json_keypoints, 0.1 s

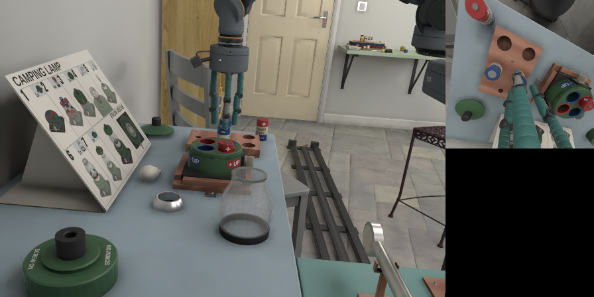R 627 -118 86, 0 0 -100, -91 41 0, 49. Camera 590 985 406, 3 -94 -34, -100 -6 7
{"arm": {"points": [627.4, -118.0, 205.6, 658.8, -132.6, 85.7, 596.1, -104.1, 85.5]}}

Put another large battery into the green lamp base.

{"arm": {"points": [628.0, -118.1, 192.6, 659.5, -132.8, 72.8, 596.9, -104.3, 72.5]}}
